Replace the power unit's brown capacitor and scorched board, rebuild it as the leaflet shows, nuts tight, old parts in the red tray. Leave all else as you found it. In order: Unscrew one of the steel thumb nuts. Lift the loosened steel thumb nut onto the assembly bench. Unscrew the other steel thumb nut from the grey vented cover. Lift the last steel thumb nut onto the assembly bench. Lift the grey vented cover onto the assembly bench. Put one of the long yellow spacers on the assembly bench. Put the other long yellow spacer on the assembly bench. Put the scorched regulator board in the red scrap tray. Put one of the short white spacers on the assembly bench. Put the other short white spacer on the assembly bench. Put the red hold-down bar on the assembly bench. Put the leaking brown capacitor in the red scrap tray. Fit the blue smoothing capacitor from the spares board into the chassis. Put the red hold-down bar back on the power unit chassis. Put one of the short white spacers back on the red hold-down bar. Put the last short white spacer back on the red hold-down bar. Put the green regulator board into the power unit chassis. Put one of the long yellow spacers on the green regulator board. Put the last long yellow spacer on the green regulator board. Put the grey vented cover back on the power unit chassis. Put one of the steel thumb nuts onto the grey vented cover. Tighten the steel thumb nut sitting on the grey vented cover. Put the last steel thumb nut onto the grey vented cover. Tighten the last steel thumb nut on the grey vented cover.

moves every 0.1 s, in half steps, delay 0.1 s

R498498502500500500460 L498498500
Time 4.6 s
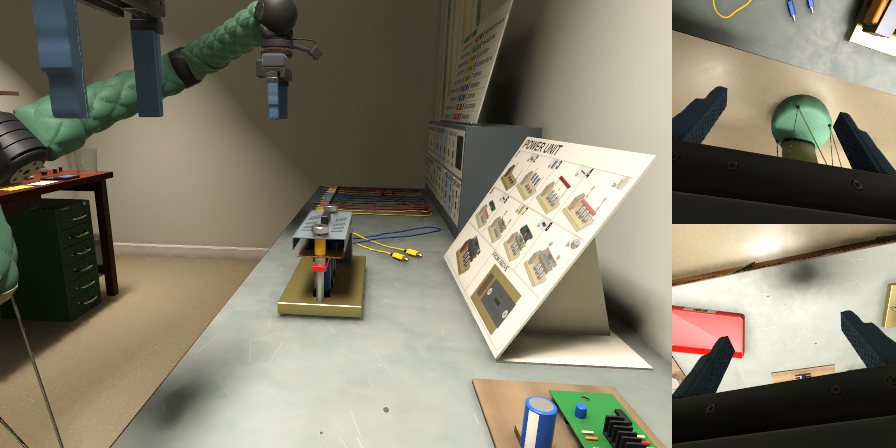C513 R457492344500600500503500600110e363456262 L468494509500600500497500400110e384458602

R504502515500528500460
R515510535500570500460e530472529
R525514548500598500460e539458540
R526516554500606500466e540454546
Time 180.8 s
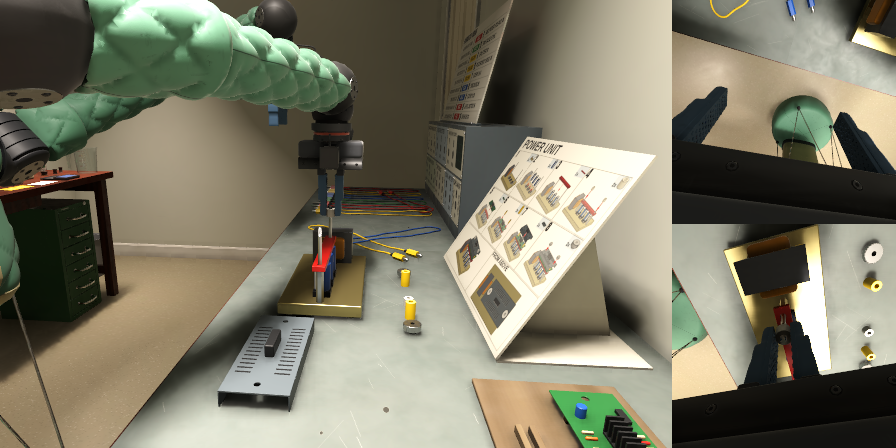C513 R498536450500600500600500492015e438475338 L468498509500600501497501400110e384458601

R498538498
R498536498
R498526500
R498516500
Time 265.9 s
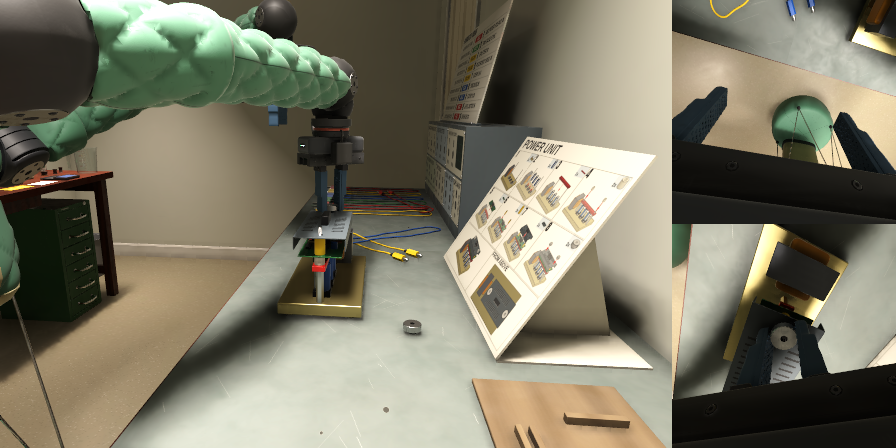C513 R498534450500600500590500544024e439478338 L468498509500600501497501400110e384458601

R498498498500612500500
R498498498500610500500
R498498498500610500500e499480518
R498498498498610498500
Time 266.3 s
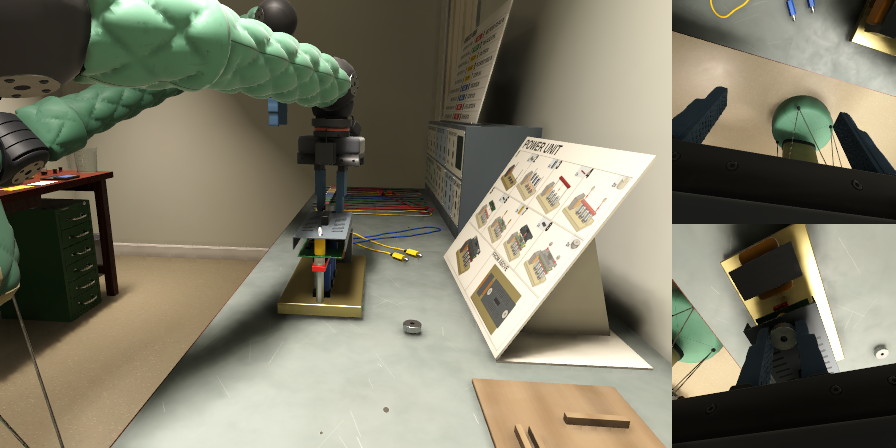C513 R498534450499600500593500464024e437473339 L468498509500600501497501400110e384458601

R498498498498610498500
R498498498500612500500
R498498498500614500500e497478520
R498498498500614500500
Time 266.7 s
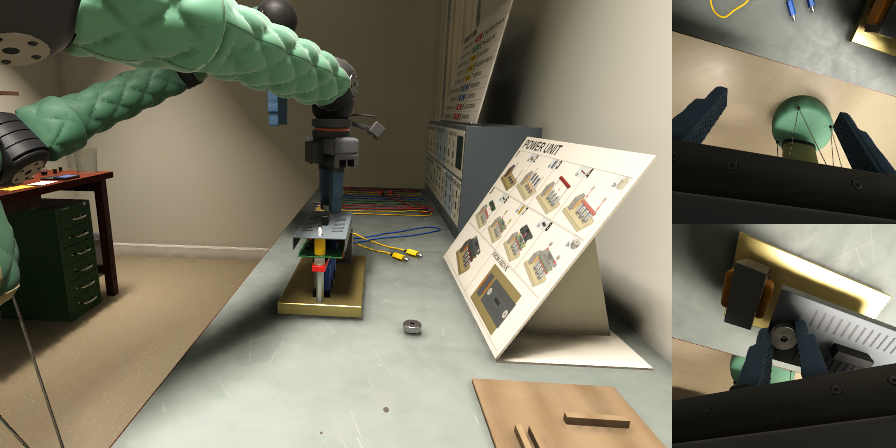C513 R498534450499600500529500404024e435464341 L468498509500600501497501400110e384458601

R498498498498612498500
R498498498498610498500
R498498498500610500500e496474526
R498498500500612500500
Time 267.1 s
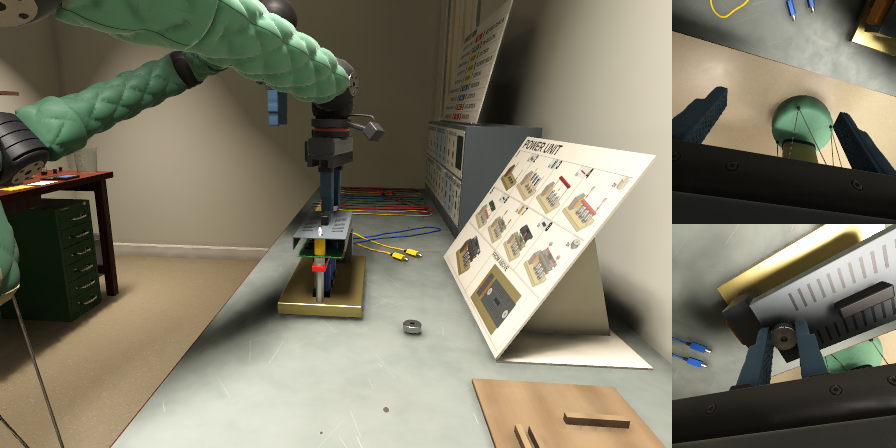C513 R498534450500600500459500409024e434459342 L468498509500600501497501400110e384458601

R498498500500612500500
R498498500498612500500
R498498498498612500500
R498498500500586500510
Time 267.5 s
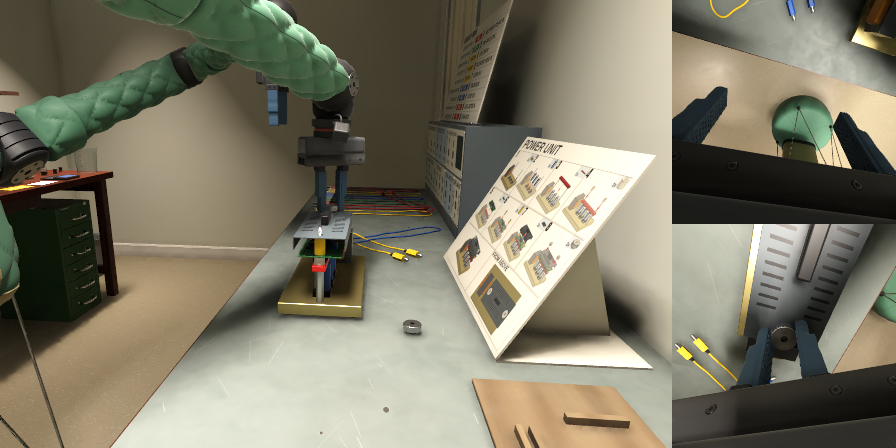C513 R498534450499600500402499478024e430449347 L468498509500600501497501400110e384458601

R498498498500544498508
hold
R498496498
R496494497500474500500e511516510
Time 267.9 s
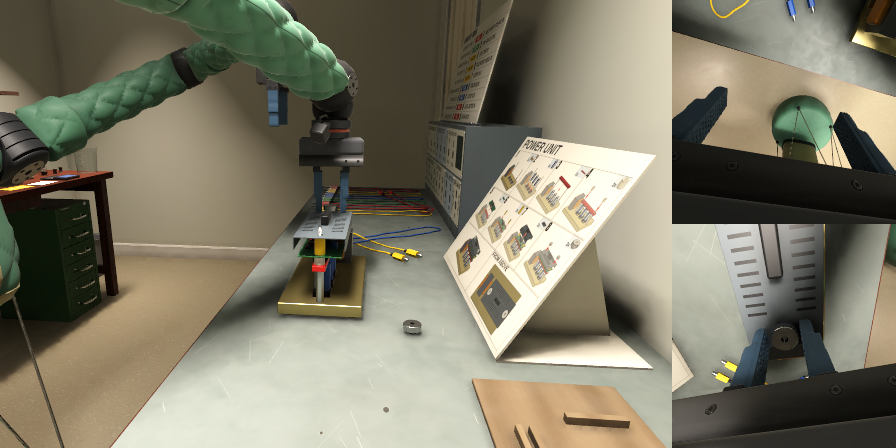C513 R499534450500600500400500498032e429447348 L468498509500600501497501400110e384458601

R496494497500430500500
R496496497500400500500
R498500498500392502500
R498500500500388502500
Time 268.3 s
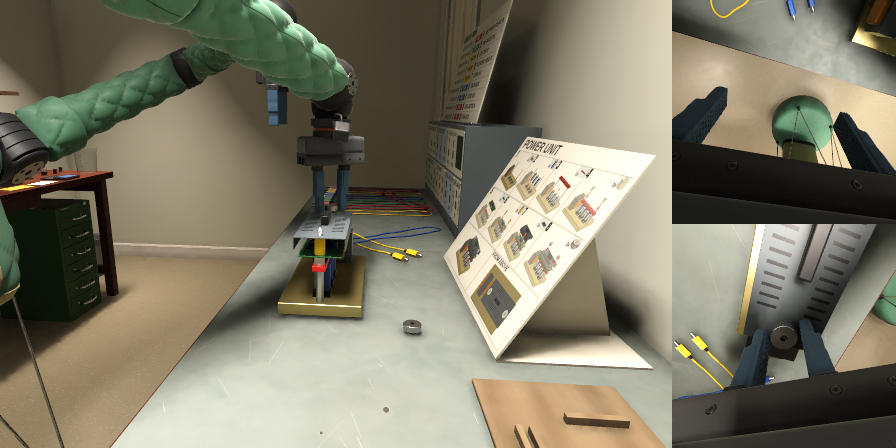C513 R498534450500600499415500448032e430451346 L468498509500600501497501400110e384458601

R498498500500388500500e521548495
R498496498502386500500
R496496497502390500500
R498498498500388500500e518544501
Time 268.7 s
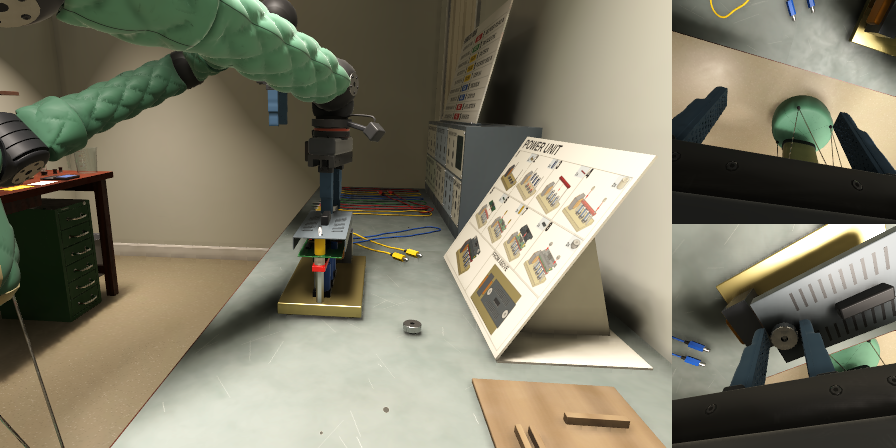C513 R498534450499600500480500402032e434459342 L468498509500600501497501400110e384458601

R498498498500388500500
R498496500500386500500
R498498498500388500500e516540504
R498496498500386500500
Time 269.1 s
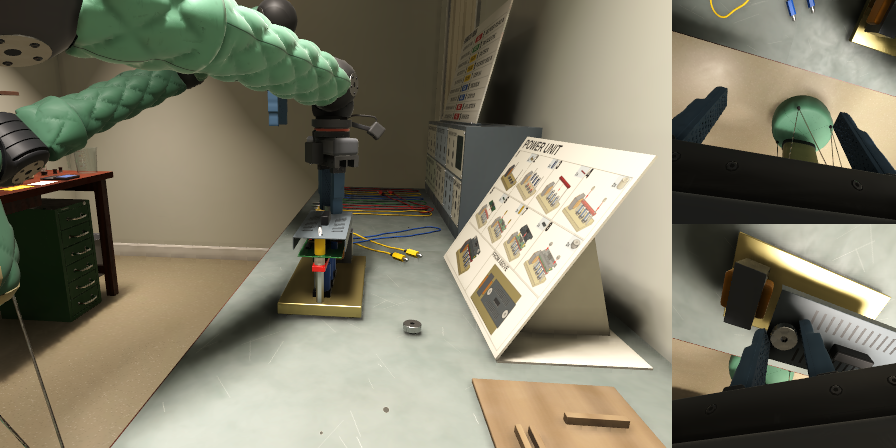C513 R498534450500600499558499418032e436467340 L468498509500600501497501400110e384458601

R496496497500388500500
R496498499502390500500
R498498498500388502500e511534506
R498498498500388502500
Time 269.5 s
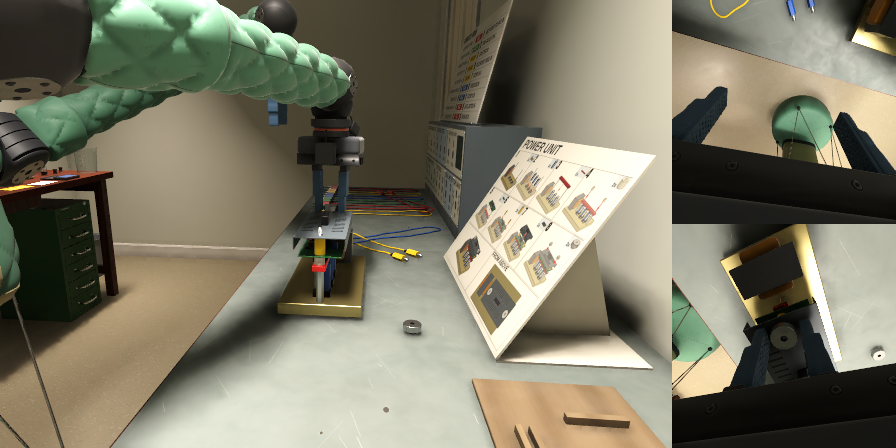C513 R498534450500600500599500486032e438473339 L468498509500600501497501400110e384458601

R498496500500386500500
R498498500502386500500e511532508
R496498499500390500500
R496496497500388500500
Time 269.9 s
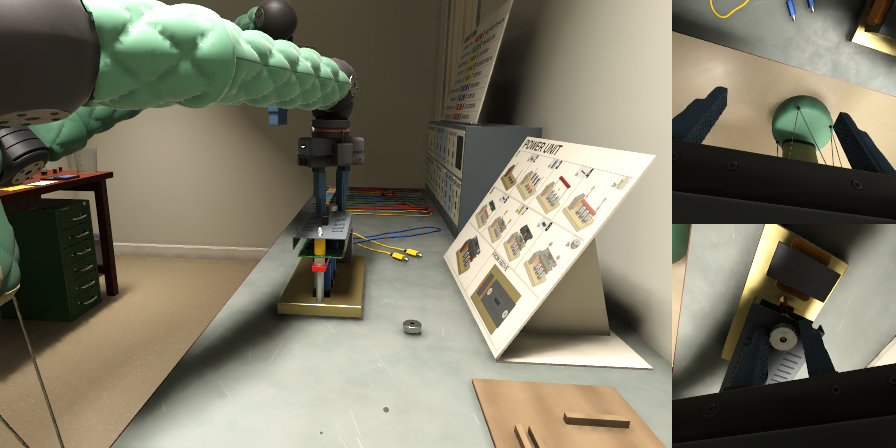C513 R498534450500600500571500571032e439479338 L468498509500600501497501400110e384458601

R498496498500388500500
R498498498500388500500
R498498498500390500500e509524509
R498498498500386502500
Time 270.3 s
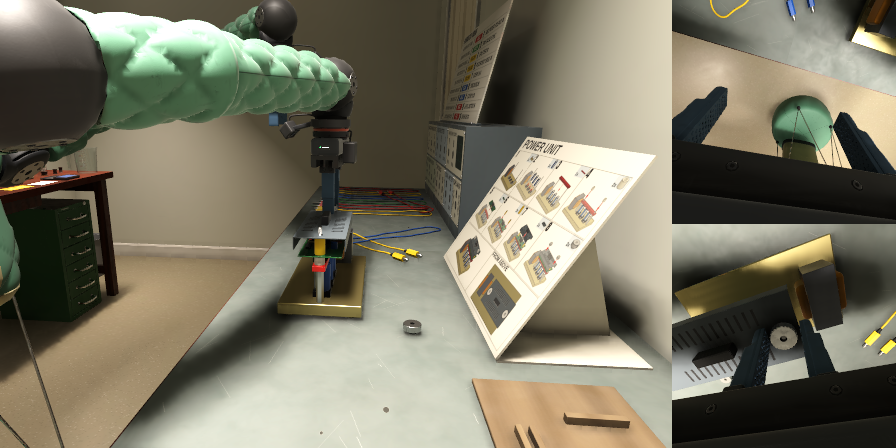C513 R498534450501600500507500600032e440483337 L468498509500600501497501400110e384458601

R498496498500390502500
R496498499500414500500
R498496500500456500500
R498498498500488500500
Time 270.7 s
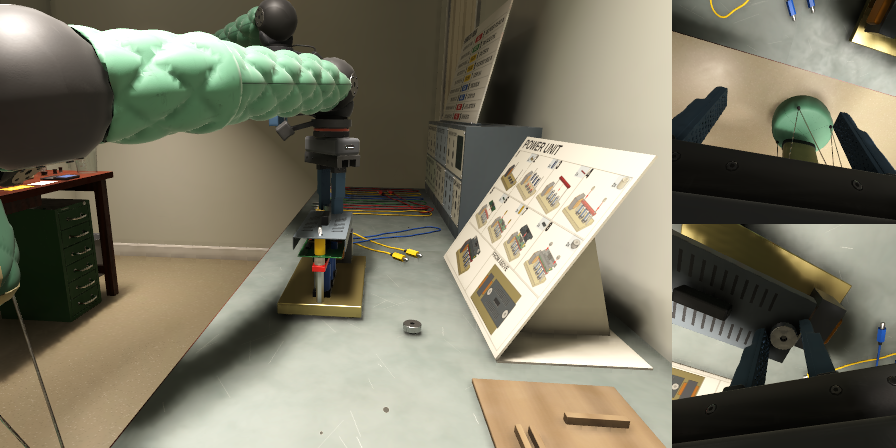C513 R498534450500600500442500581032e441486337 L468498509500600501497501400110e384458601

hold
hold
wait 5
R498496498500500500468
hold
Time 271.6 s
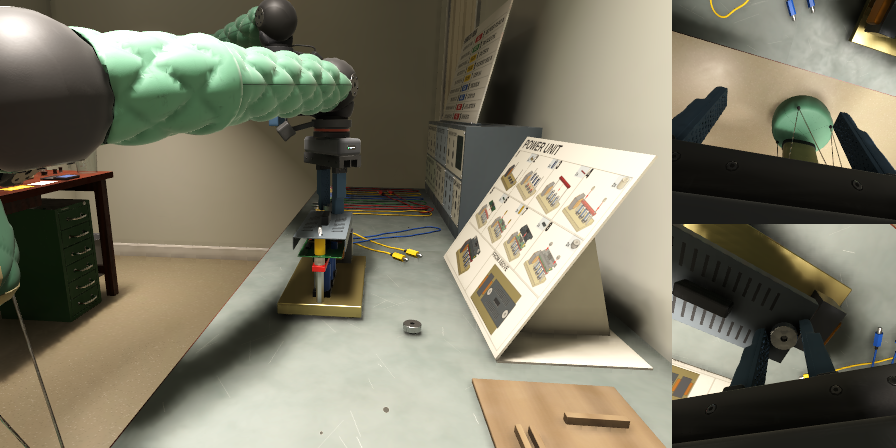C513 R499534450500600500440500580032e441487337 L468498509500600501497501400110e384458601

hold
R498496498
R498496498500508500500
R498496498500546498500e502496510
